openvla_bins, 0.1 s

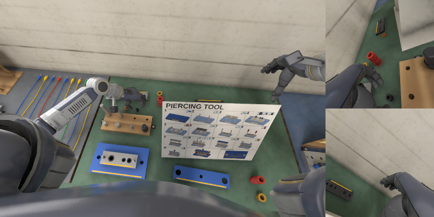R 353 -83 460, 0 47 88, 14 -87 47, 96, tips 15 -12 123, 21 106 124, 4 106 125, -13 107 122, -28 104 102. L -139 -13 736, 0 48 88, -93 33 -18, 42, tips 15 -18 124, 24 -76 125, 7 -75 125, -10 -40 66, -21 -39 60. Base. Head 8 62. Camera 693, 0 -47 -88

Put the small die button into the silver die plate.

128 128 128 128 128 128 255 128 128 128 128 128 128 128 128 128 128 128 128 128 128 128 128 129 130 128 128 128 111 128 128 128 128 128 128 128 128 128 128 128 128 128 128 128 128 128 128 128 128
